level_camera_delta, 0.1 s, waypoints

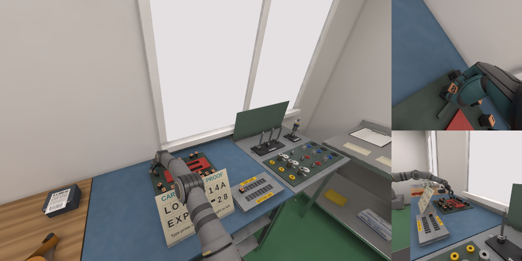R -254 699 649, 0 100 0, -66 0 75, 8, tips 13 24 104, 13 53 105, 5 37 58. Base. Head -26 31. Camera 742, 0 52 85, 100 0 0

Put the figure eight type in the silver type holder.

R506462500500501499492t502514495i503484495m500500498 B500499500
